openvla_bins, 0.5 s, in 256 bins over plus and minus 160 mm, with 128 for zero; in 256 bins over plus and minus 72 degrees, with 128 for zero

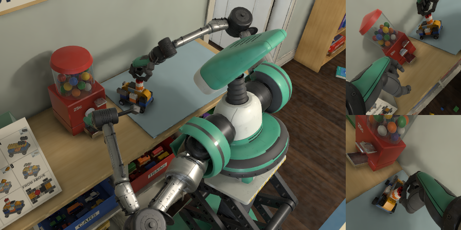R -137 -145 1506, -8 69 72, -91 -35 23, 0, tips 17 41 104, 19 54 105, 6 43 74, -10 40 66, -21 39 60. L -241 66 1249, -6 69 72, 45 67 -60, 29, tips 15 -17 124, 15 -77 125, 6 -44 74, -10 -41 66, -22 -39 60. Base. Camera 1140, 6 -69 -72

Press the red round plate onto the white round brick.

129 122 122 128 128 128 0 129 133 125 129 123 125 128 128 124 128 128 124 129 128 124 128 128 128 128 128 128 78 128 128 128 128 128 128 128 128 128 128 128 128 128 128 128 128 128 128
